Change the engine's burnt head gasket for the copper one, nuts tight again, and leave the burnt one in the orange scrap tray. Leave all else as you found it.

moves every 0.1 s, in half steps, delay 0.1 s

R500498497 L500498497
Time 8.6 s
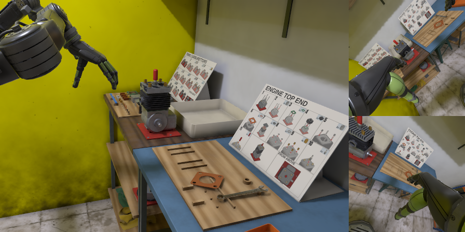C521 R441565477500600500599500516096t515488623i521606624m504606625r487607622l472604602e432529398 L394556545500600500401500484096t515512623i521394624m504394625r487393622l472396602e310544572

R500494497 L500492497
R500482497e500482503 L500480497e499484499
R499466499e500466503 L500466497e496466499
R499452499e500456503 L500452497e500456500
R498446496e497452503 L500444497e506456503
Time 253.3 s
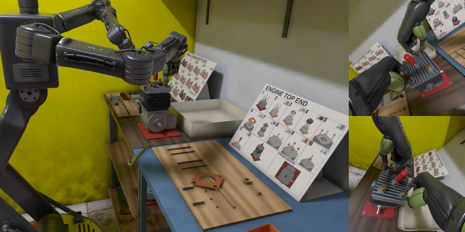C521 R496582565493600506473492596001t515536624i516559625m507545564r490541557l478541551e476548476 L474584575509600498414506449001t516464624i516441625m507455562r490458556l478459551e419512628

R497496503501416498500 L497498501502416501500
R495496502501430498500e493470595 L496498499500430500500
R496496501501456498500 L496498501500456500500i502511496r500499499
R496496501 L496498501500482500500
hold
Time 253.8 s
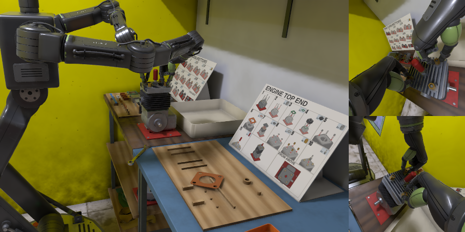C521 R496582565491600503423492563002t515535624i516559625m507546563r490542556l478542550e475544494 L474584575508600503460506409002t516465624i516442625m507455562r490458556l478458551e428515615

R496498499498500499500
hold
R496496501 L497498501
hold
hold
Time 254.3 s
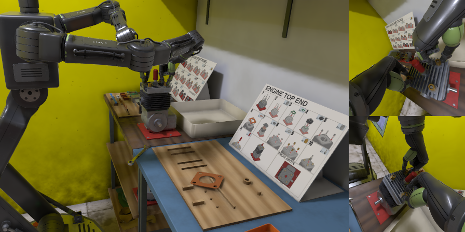C521 R496582565492600502423492563002t515535624i516559625m507546563r490542556l478542550e475544495 L474584575508600504460506408002t516465624i516442625m507455562r490457556l478458551e428515615

hold
L497498503
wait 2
R496498501500502500500t501508498i501493498r500501500 L497498503500502500500t501491497i501507498
R496498499500506500500t500502500i500498500r500501500 L497498503500506500500t500498500i500502500
R496498499500520500500t500499500i500502500r500499500 L497498503500520500500t500501500i500498500
R496498499500538500500t500497500i500503500r500499500 L497500503500538500500t500503500i500496500e482488527
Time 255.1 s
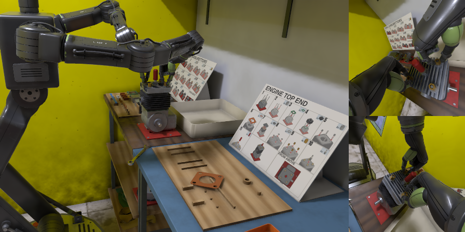C521 R496581565492600502427492568003t514534624i516560626m507546563r490543556l478542550e475545492 L474584575508600503454506412004t516467625i516442625m507455562r490457556l478458551e427514617

R496498499500566500500 L497500501500566500500
R497498497500590500500e503508393 L497498501500590500500t500502500
R497498497500594500500m500500502r500500501l500499501 L496498501498594499500
R496498499500588500500t501499500r500500503l500500502 L496496501499590497500m500500501r500500501l500500501e437506573
R496498501500584500500l500500502 L497496501499584497500t499501500i499499500m500501505r500501504
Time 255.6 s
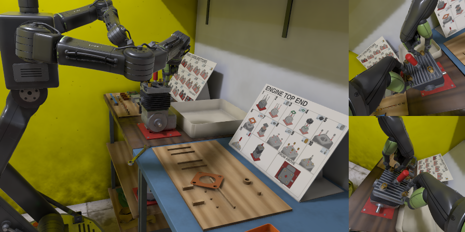C521 R496582565495600507494493600007t515532624i516563625m507545564r490542557l478541551e475545468 L473584575508600497406507468009t516470625i516438625m507455562r490457556l478458551e413513635

R496498499502580501500t500499500m500500502l500500502 L497496501499580496500
R494498498502576501500t500499500i499500500m500497504r500500502l501498505e497500484 L497498501499578491500m500501503r500500502l500500501e445510546
R496498501502568501500m500499504e498528506 L498498499497568490500m500500502r500500502l500500501
R498498499500554500500r500500502l500500503e499534515 L500498500496552494500r500501501l500500501
R498498499500542500500m500500502r500500502l500500502e499530519 L500498500498540495500r500501501l500500501
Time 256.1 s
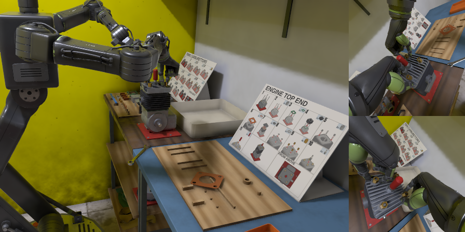C521 R495582565500600510556492582008t515531624i515563625m507544569r490542561l478540557e475547464 L473584575510599490406512532009t515470625i515436626m507456568r490458560l478458553e401514645

R498498499500538500500m500500502e499530521 L497498501498536495500i500501500l500500501e490478498
R499498497500536500500m500500502r500500502e498528523 L497496501497536497500
R498498499500536500500m500500502r500500502l501500501e499524527 L500496500498536495500
R496498499500536500500m500500502r500500502 L501498498499536496500i500502499l501501501e498528512
R496498501500538500500m499500502r500500502 L500498500499538497500
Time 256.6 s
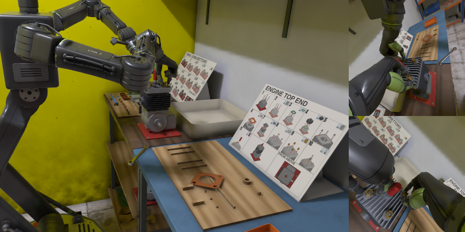C521 R495582565503599510581492558008t515531624i515563626m507544571r490542564l478540559e474553470 L474583575510598486423517562009t515470625i515437625m507456568r490459560l478459554e399512646

R497500501498540499500m499500502l500499501 L498500499499540497500m500500502r500500502l500500502e503586522
R497498501498538499500m500500502r500499501 L498498499499538497500m500501503l500500502
R498498499500522500500r500499501 L496498499500524500500t500499500i500499501m500501503r500500502e507550505
R497498497m500500501 L496496499500510500500m499500502r500500502
L497498497m499500502r500500502l500500501
